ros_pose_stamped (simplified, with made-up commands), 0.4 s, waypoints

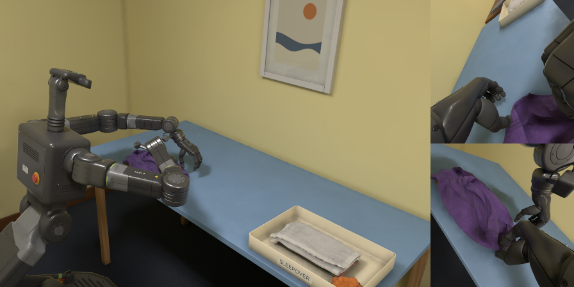R 466 -154 840, 0 5 -100, 93 38 2, 0, tips 16 36 126, 21 51 126, 9 52 127, -13 47 122, -28 48 109. L 616 -158 837, 0 3 -100, -47 88 3, 44, tips 14 -17 124, 22 -77 126, 4 -75 125, -13 -76 122, -27 -78 109. Base. Camera -558 -1467 1721, 66 64 -40, 71 -71 3
right_pose: {position: {x: 0.4663, y: -0.1544, z: 0.8402}, orientation: {x: -0.557, y: -0.830, z: -0.020, w: 0.015}}
right_gripper: {position: 0.0000}
right_thumb: {thumb_x: 0.0158, thumb_y: 0.0363, thumb_z: 0.1257}
right_index: {index_x: 0.0207, index_y: 0.0511, index_z: 0.1258}
right_middle: {middle_x: 0.0088, middle_y: 0.0516, middle_z: 0.1274}
right_ring: {ring_x: -0.0125, ring_y: 0.0468, ring_z: 0.1220}
right_little: {little_x: -0.0278, little_y: 0.0485, little_z: 0.1092}
left_pose: {position: {x: 0.6157, y: -0.1575, z: 0.8367}, orientation: {x: -0.243, y: 0.970, z: 0.015, w: 0.005}}
left_gripper: {position: 0.0437}
left_thumb: {thumb_x: 0.0143, thumb_y: -0.0169, thumb_z: 0.1244}
left_index: {index_x: 0.0217, index_y: -0.0767, index_z: 0.1263}
left_middle: {middle_x: 0.0043, middle_y: -0.0746, middle_z: 0.1255}
left_ring: {ring_x: -0.0130, ring_y: -0.0759, ring_z: 0.1215}
left_little: {little_x: -0.0273, little_y: -0.0775, little_z: 0.1094}
base: {forward: 0.0000, left: 0.0000, turn_left: 0.000}

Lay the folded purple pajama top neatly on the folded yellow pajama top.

right_pose: {position: {x: 0.4664, y: -0.1545, z: 0.8401}, orientation: {x: -0.557, y: -0.830, z: -0.020, w: 0.015}}
right_thumb: {thumb_x: 0.0186, thumb_y: 0.0730, thumb_z: 0.1080}
right_index: {index_x: 0.0192, index_y: 0.0322, index_z: 0.1169}
right_middle: {middle_x: 0.0046, middle_y: 0.0378, middle_z: 0.1200}
right_ring: {ring_x: -0.0125, ring_y: 0.0467, ring_z: 0.1220}
right_little: {little_x: -0.0277, little_y: 0.0492, little_z: 0.1092}
left_pose: {position: {x: 0.6098, y: -0.1620, z: 0.8323}, orientation: {x: -0.226, y: 0.974, z: 0.003, w: 0.002}}
left_gripper: {position: 0.0415}
left_thumb: {thumb_x: 0.0153, thumb_y: -0.0186, thumb_z: 0.1244}
left_index: {index_x: 0.0207, index_y: -0.0750, index_z: 0.1258}
left_middle: {middle_x: 0.0044, middle_y: -0.0745, middle_z: 0.1253}
left_ring: {ring_x: -0.0130, ring_y: -0.0760, ring_z: 0.1215}
left_little: {little_x: -0.0276, little_y: -0.0771, little_z: 0.1093}
base: {forward: 0.0000, left: 0.0001, turn_left: 0.000}
